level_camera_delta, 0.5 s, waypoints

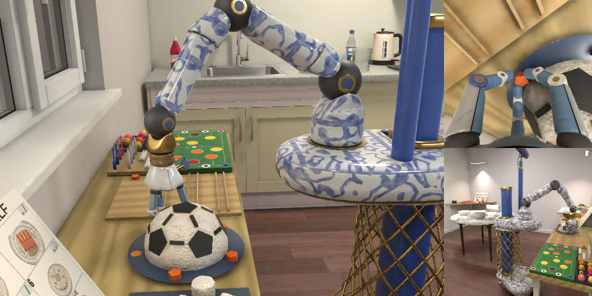R -151 508 990, 0 100 0, 49 0 -87, 24, tips 0 -18 145, 18 10 146, -19 10 146. Base. Camera 536, -1 31 95, 100 2 0

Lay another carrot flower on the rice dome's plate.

R500502500500501500497t500499500i498500499m502499499 B500500500
